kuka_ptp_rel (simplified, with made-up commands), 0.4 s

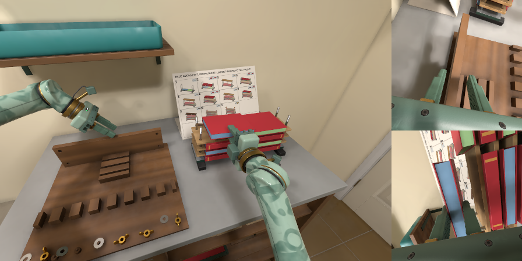R joints 29 -8 -27 99 15 -42 -79, 611 50 174, 86 51 -7, -7 -2 -100, 22. L joints 89 75 -87 71 -76 79 -92, 536 476 136, 35 -53 -77, -83 -56 1, 38. Torso joints 311. Base. Head 18 37. Camera 159 27 511, 76 24 -60, 31 -95 0

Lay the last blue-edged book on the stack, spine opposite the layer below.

R: PTP_REL {A1 -0.38, A2 1.17, A3 -1.00, A4 -1.62, A5 -0.43, A6 3.27, A7 -1.04}
R: GRIP(0.4)
L: PTP_REL {A1 -0.59, A2 0.32, A3 -1.49, A4 0.83, A5 1.67, A6 -3.32, A7 0.57}
L: GRIP(30.8)
